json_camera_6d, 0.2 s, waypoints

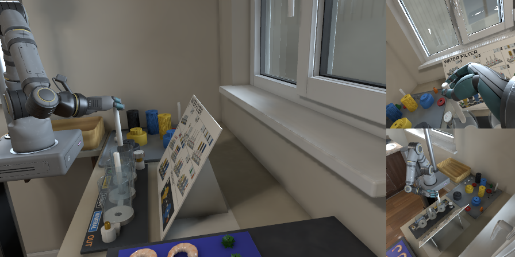R -242 -70 885, 14 7 99, 99 -7 -13, 11, tips 13 28 105, 18 52 105, 3 51 105. Base. Camera 449, -5 -95 -29
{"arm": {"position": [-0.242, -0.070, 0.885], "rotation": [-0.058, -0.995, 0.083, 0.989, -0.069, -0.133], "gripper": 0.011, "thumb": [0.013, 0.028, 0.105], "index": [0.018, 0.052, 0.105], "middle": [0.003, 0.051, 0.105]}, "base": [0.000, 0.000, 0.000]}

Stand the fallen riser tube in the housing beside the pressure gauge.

{"arm": {"position": [-0.242, -0.065, 0.887], "rotation": [-0.058, -0.995, 0.083, 0.989, -0.069, -0.133], "gripper": 0.000, "thumb": [0.014, 0.038, 0.101], "index": [0.017, 0.045, 0.103], "middle": [0.004, 0.048, 0.104]}, "base": [0.000, 0.000, 0.000]}
